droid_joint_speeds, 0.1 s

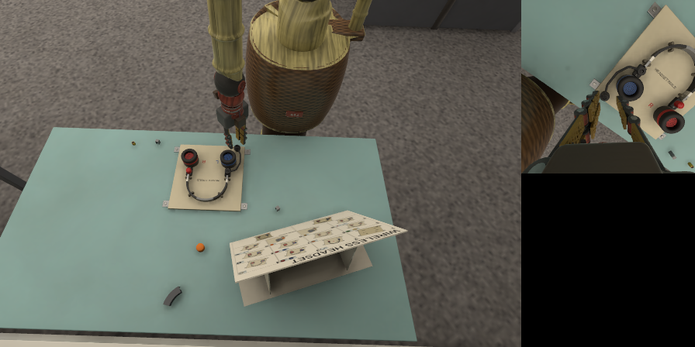R joints 38 16 48 114 -7 2 -73, 300 -211 86, 0 -1 -100, 67 -75 1, 34. Torso joints 368. Base. Camera 851 -122 887, -47 1 -88, -3 100 2

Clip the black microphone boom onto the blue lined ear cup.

[-0.11, 0.04, -0.02, -0.21, 0.04, 0.20, 0.79, 1.00, 0.000, 0.000, 0.000, 0.00]
